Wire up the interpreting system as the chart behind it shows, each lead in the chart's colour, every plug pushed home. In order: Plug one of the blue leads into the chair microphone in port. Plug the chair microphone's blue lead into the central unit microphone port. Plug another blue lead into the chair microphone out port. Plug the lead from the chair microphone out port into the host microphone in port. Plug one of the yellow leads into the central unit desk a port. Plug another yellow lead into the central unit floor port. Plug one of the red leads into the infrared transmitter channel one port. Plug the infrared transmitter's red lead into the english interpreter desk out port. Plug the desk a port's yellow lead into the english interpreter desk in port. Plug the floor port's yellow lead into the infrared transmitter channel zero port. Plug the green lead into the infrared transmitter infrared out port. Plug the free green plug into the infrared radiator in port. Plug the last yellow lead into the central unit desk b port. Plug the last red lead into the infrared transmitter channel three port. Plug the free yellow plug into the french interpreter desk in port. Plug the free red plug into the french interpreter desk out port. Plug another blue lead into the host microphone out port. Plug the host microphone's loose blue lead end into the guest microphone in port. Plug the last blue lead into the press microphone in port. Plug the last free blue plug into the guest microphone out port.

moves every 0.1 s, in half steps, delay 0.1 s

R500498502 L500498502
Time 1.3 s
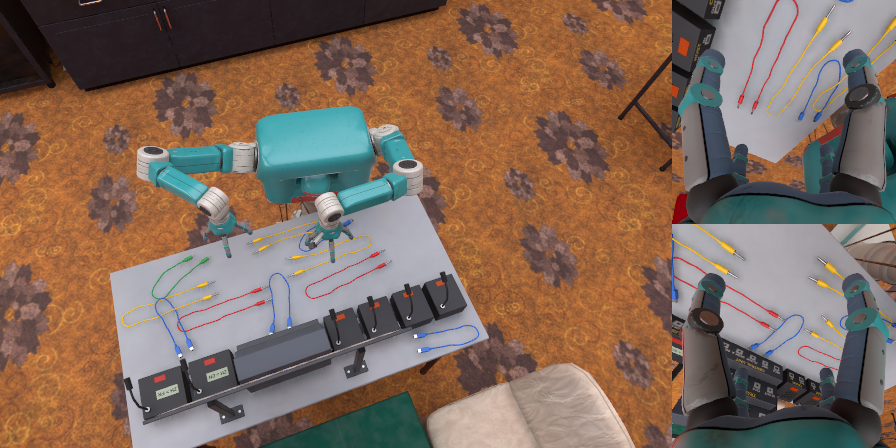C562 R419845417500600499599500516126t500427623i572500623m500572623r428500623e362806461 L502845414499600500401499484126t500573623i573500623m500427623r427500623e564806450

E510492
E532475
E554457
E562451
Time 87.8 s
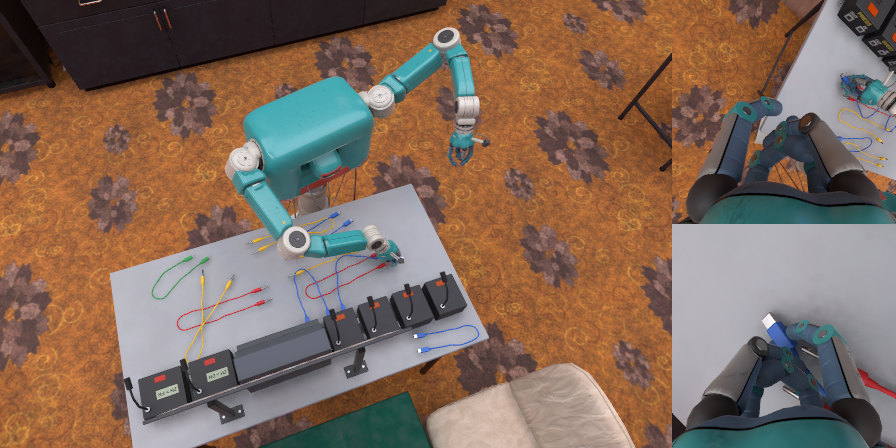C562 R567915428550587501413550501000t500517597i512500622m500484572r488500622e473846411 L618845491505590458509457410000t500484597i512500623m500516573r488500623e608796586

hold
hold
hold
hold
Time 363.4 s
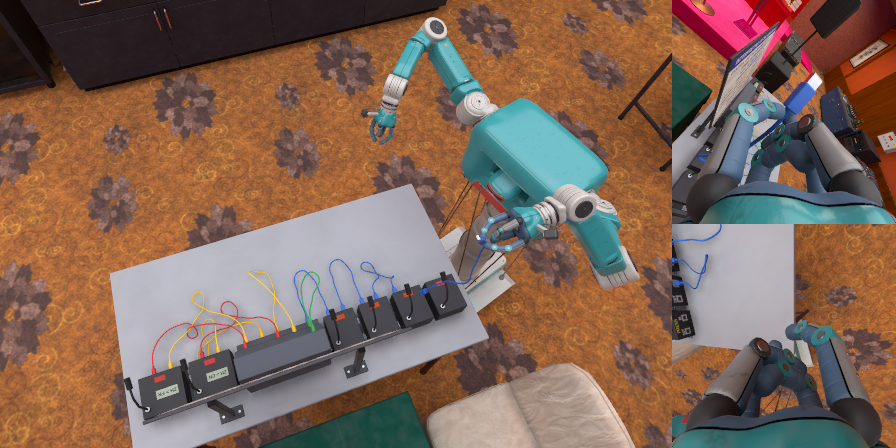C562 R546845517479591464545542579000t500518595i511500623m500484567r488500623e594796599 L589733363408520466482402493000t500482596i508500621m500516567r493500621e686777363

L464498565501508496500
L464498565501508496500
L464498568501510498500
L464496568501510498500
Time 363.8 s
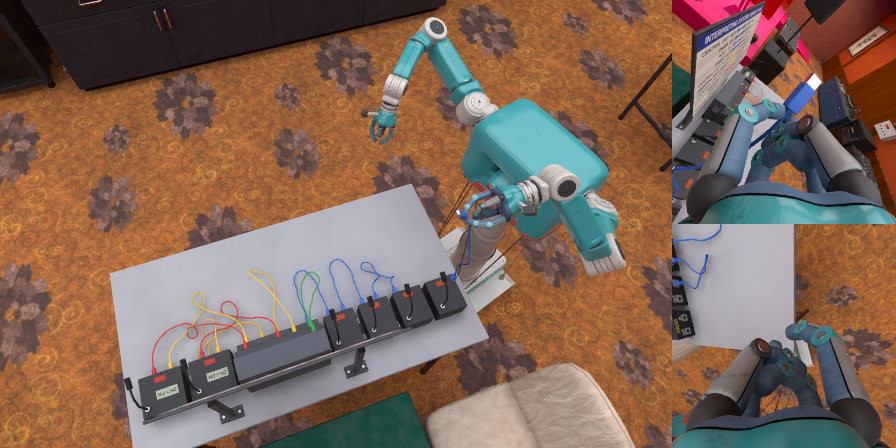C562 R546845517479591464545542579000t500518595i511500623m500484567r488500623e594796599 L581733378407523472478403493000t500482595i508500621m500516567r493500621e677773370

L464496565500508497500
L464496565500508497500
L464496568502510497500
L464496568502510497500
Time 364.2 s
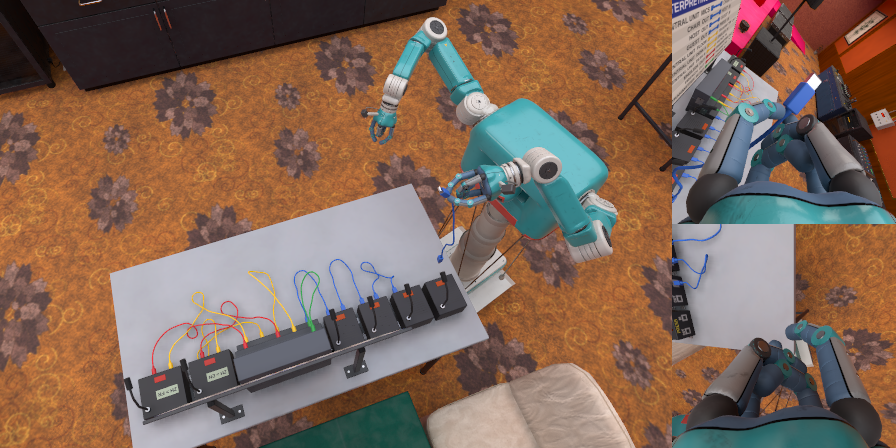C562 R546845517479591464545542579000t500518596i511500623m500484567r488500623e594796599 L572733392406525479476403495000t500482595i508500621m500516567r493500621e670770378

L464496565500508497500
L464498565500508497500
L465510566500510497500
L465526566500510497500
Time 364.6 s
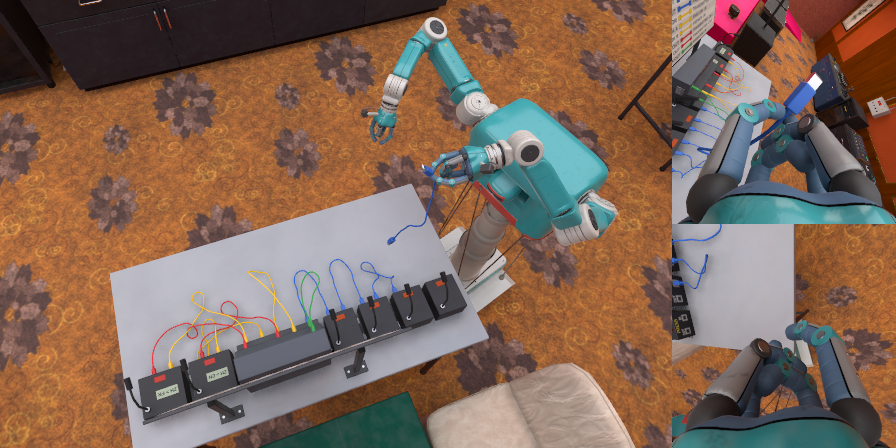C562 R546845517479591464545542579000t500518595i511500623m500484567r488500623e594796599 L564733407405528485473404496000t500482595i508500621m500516567r493500621e663768389

L464546565500508497500
L462562564502508497500
L461580565502510497500
L462594567500510497500
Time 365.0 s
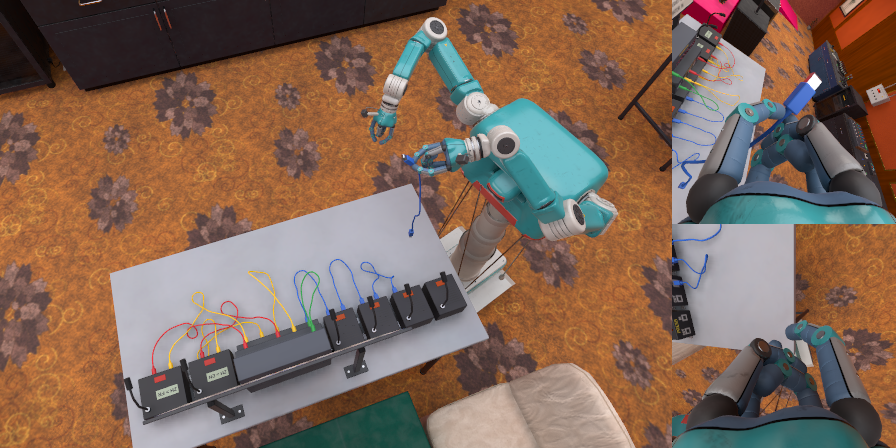C562 R546845517479591464545542579000t500518595i511500623m500484567r488500623e594796599 L556745421405530492470405497000t500482595i508500621m500516567r493500621e656771394

L464600565500508497500
L465600566501508496500
L468600558501508496500
L474600547500508497500
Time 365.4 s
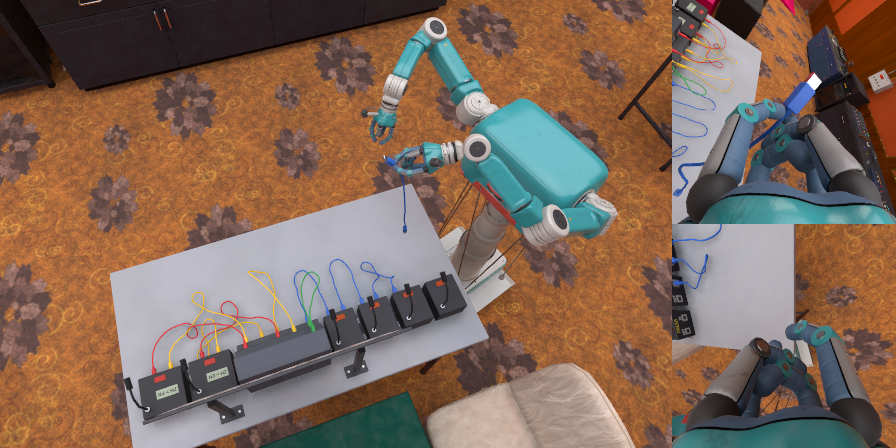C562 R546845517479591464545542579000t500518595i511500623m500484567r488500623e594796599 L548767435406533498467406499000t500482595i508500621m500516567r493500621e649780395

L483602534
L487602525500504500500
L494602515
L501608506
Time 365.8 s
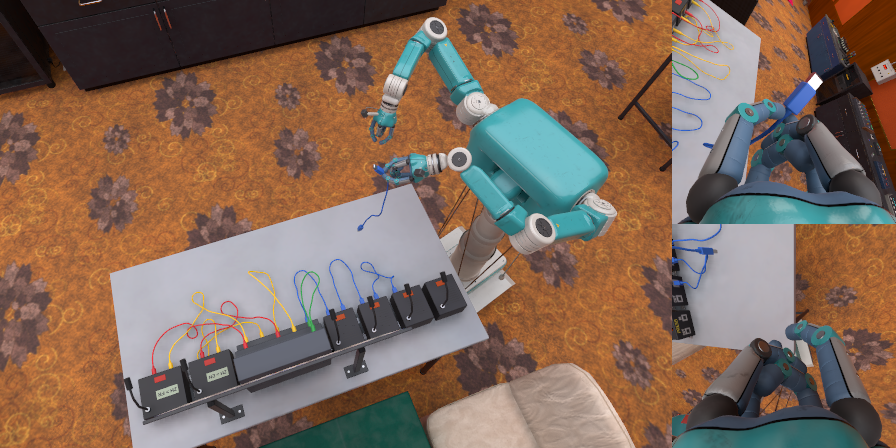C562 R546845517479591464545542579000t500518595i511500623m500484567r488500623e594796599 L543790442406533501467406500000t500482595i508500621m500516567r493500621e644791394

L506614499
L511616495
L521618495500500497500e501562471
L529616494500496497500
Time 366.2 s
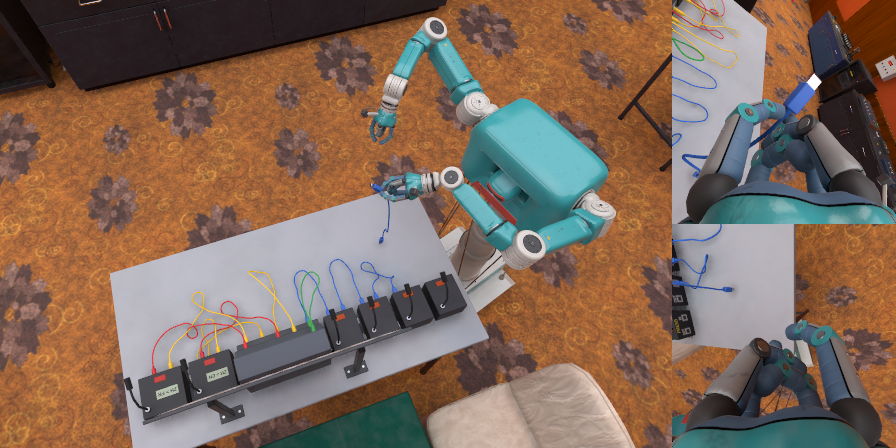C562 R546845517479591464545542579000t500518596i511500623m500484567r488500623e594796599 L545815442406534501466406500000t500482595i508500621m500516567r493500621e643805388

L540612492501480491500
L545600492500466486500
L531560498499474487500
L512518501
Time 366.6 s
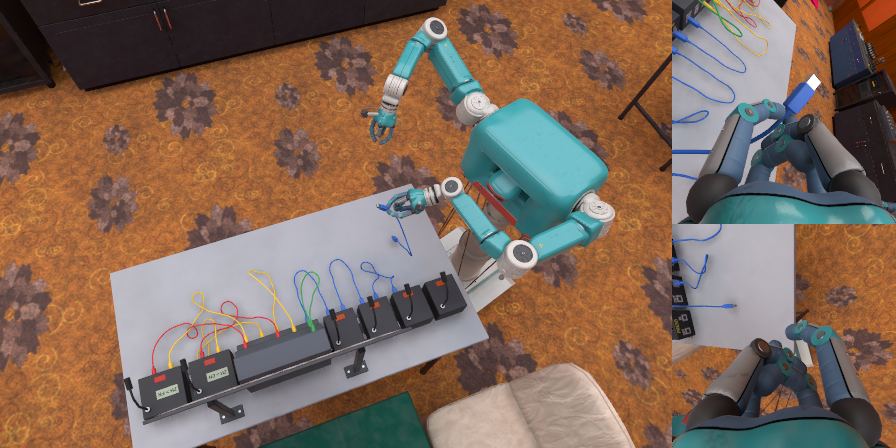C562 R546845517479591464545542579000t500518595i511500623m500484567r488500623e594796599 L553838440409540487460408494000t500482595i508500621m500516567r493500621e642817386

L503498500500498500500
hold
hold
hold
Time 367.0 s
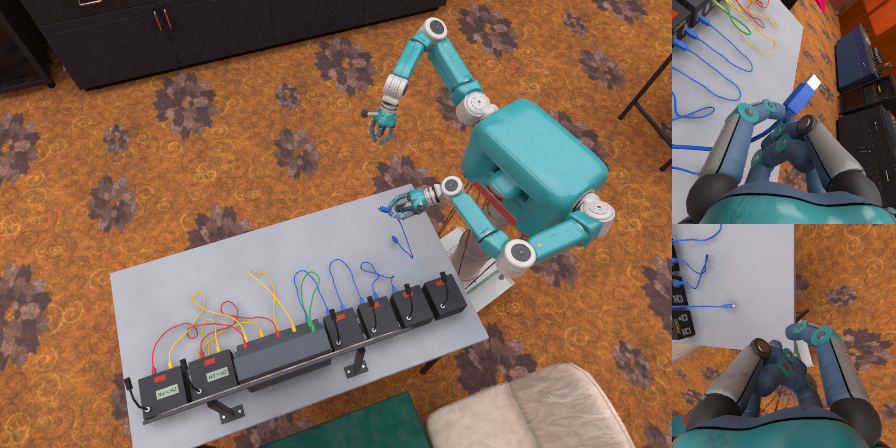C562 R546845517479591464545542579000t500518595i511500623m500484567r488500623e594796599 L553839439410541485460409493000t500482595i508500621m500516567r493500621e641818387

L500498500
L515520496502484494500
L540562492506458482500e483512534
Re500500500 L559590493509440474500e476500554
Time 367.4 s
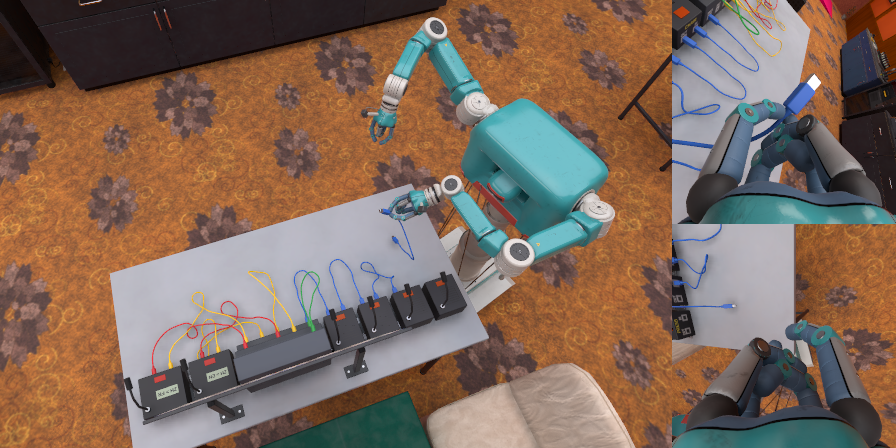C562 R546845517479591464545542579000t500518595i511500623m500484567r488500623e594796599 L556843438413545478457410488000t500482595i508500621m500516567r493500621e641819388

L564594489510434475500e476486561
L566592483513434478500e481490555
L567598482518434478500e485510546
Re500502500 L564598482521432481500e489520539
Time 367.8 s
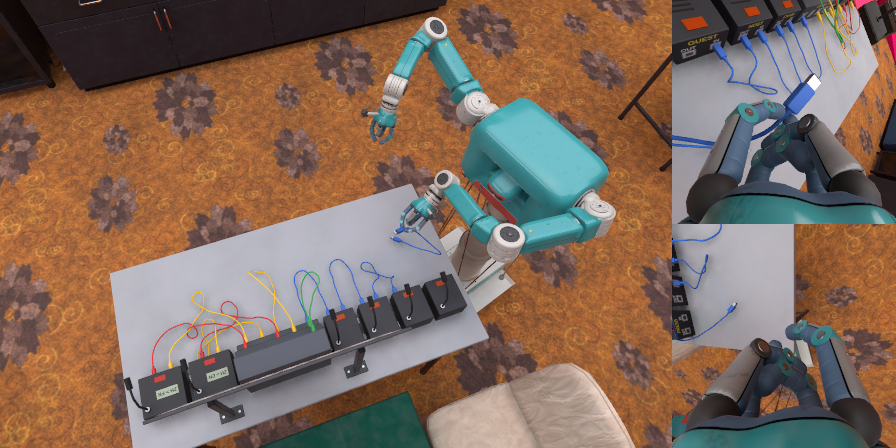C562 R546845517479591464545542579000t500518595i511500623m500484567r488500623e594796599 L570865435442562447454422458000t500482596i508500621m500516567r493500621e636818399

L562596482523432482500e494528525
Re500494500 L559596479525434486500e498528513
L559602473527434490500e503544495
L549594466525440493500e509554480
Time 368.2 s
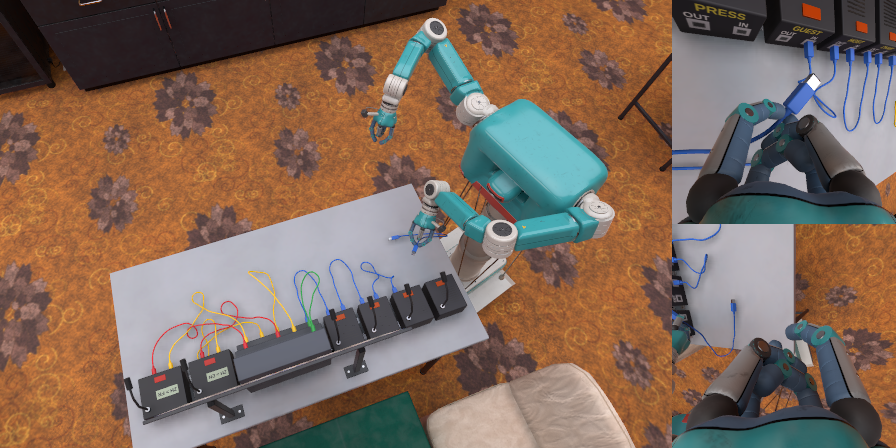C562 R546845517479591463545542579000t500518596i511500623m500484567r488500623e594797599 L584887430480577440474436427000t500482595i508500621m500516567r493500621e635824405

L539590462521454495500
L526572464514468498500
L515552469508484499500
L507530480
